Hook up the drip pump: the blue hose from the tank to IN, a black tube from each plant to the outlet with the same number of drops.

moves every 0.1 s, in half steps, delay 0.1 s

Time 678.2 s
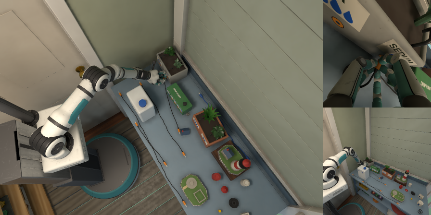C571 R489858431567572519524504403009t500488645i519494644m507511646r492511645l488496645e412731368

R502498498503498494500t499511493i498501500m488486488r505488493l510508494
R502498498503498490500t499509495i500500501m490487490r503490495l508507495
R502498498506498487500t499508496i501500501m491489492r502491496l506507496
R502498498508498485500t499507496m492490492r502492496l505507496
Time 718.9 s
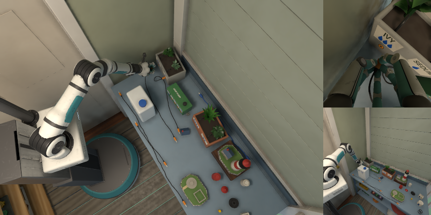C571 R466853449549575545525537410009t500488646i520494645m508510646r494510645l489496645e406721371

R486524512525518508500t500513493i486504492m488485488r509486490l516506490
R496520512520510505500
R506518511514506504500t500513492
R507512505508502503500
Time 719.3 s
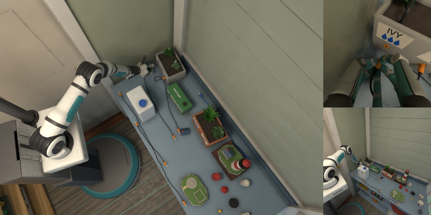C571 R465858452551570550514551415009t500487647i520493645m508510646r493510645l489495646e405728372

R502502500504500501500
hold
hold
hold
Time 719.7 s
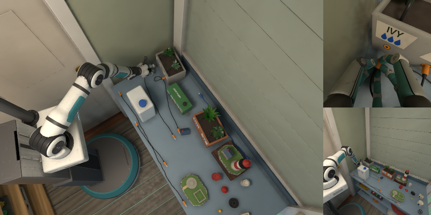C571 R466859453550569552514552416009t500487646i520493645m508510646r493510645l489495645e406729372

hold
R500496498
hold
R500496498
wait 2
R516498504503502496500
R529498510503502492500
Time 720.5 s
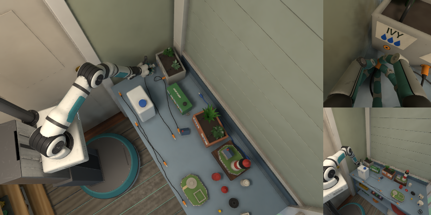C571 R466858453551569552514552416009t500487646i520493645m508510646r493510645l489495645e406730372

R527498510
R518498505
R508496501502500498500
hold
